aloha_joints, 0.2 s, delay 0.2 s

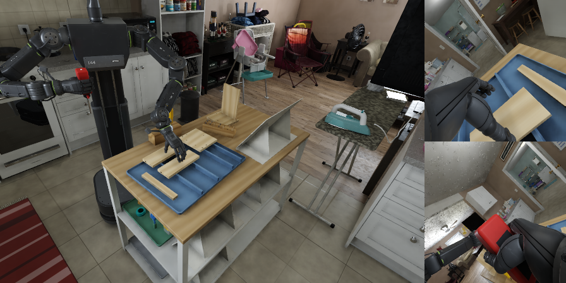R joints 16 58 -27 123 144 -45 9, 360 -89 1227, -56 83 3, 83 56 6, 7, tips 18 24 102, 14 49 100, 4 38 96, -12 42 98, -26 53 92. L joints 72 27 -106 69 39 -56 94, 632 190 912, 0 0 -100, -91 -41 0, 81, tips 13 10 103, 18 -89 104, 3 -89 105, -10 -90 102, -23 -88 86. Torso joints 870. Base. Camera 1511 -101 1646, -71 41 -57, 45 89 7
[1.252, 0.474, -1.858, 1.205, 0.684, -0.976, 1.634, 1.00, 0.013, 0.010, 0.103, 0.018, -0.089, 0.104, 0.003, -0.089, 0.105, -0.010, -0.090, 0.102, -0.023, -0.088, 0.086, 0.279, 1.005, -0.469, 2.141, 2.517, -0.790, 0.155, 0.09, 0.018, 0.024, 0.102, 0.014, 0.049, 0.100, 0.004, 0.038, 0.096, -0.012, 0.042, 0.098, -0.026, 0.053, 0.092, 0.870, 0.000, 0.000, 0.000]

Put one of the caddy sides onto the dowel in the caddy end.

[1.234, 0.464, -1.859, 1.179, 0.674, -0.959, 1.637, 1.00, 0.013, 0.010, 0.103, 0.018, -0.089, 0.104, 0.003, -0.089, 0.105, -0.010, -0.090, 0.102, -0.023, -0.088, 0.086, 0.282, 1.007, -0.470, 2.142, 2.515, -0.789, 0.157, 0.00, 0.017, 0.054, 0.090, 0.017, 0.033, 0.094, 0.005, 0.031, 0.092, -0.009, 0.032, 0.093, -0.022, 0.048, 0.091, 0.871, 0.000, 0.000, 0.000]
